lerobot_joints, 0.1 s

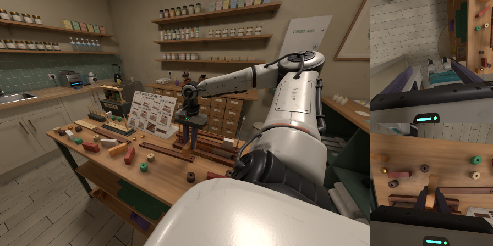R joints 24 119 -34 114 -68 74 -79, 300 -502 151, 0 0 -100, 100 -7 0, 25. L joints 161 9 -126 67 -21 108 -135, 363 85 492, 0 0 -100, 0 -100 0, 128. Torso joints 387. Base. Head -63 29. Camera 111 -81 524, 40 -78 -48, -89 -45 0
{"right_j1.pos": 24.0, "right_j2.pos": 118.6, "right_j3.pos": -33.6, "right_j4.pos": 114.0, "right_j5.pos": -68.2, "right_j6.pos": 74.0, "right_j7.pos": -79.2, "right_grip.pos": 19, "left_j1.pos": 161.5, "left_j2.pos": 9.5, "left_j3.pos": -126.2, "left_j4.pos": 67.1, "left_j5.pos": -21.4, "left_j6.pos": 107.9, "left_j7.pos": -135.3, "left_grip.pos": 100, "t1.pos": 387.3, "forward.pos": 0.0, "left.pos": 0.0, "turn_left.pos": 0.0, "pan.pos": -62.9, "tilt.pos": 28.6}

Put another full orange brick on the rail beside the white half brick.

{"right_j1.pos": 25.7, "right_j2.pos": 122.4, "right_j3.pos": -38.3, "right_j4.pos": 111.6, "right_j5.pos": -65.4, "right_j6.pos": 72.7, "right_j7.pos": -70.7, "right_grip.pos": 0, "left_j1.pos": 161.6, "left_j2.pos": 9.6, "left_j3.pos": -126.2, "left_j4.pos": 67.3, "left_j5.pos": -21.5, "left_j6.pos": 107.9, "left_j7.pos": -135.3, "left_grip.pos": 100, "t1.pos": 387.4, "forward.pos": 0.0, "left.pos": 0.0, "turn_left.pos": 0.0, "pan.pos": -62.9, "tilt.pos": 28.6}
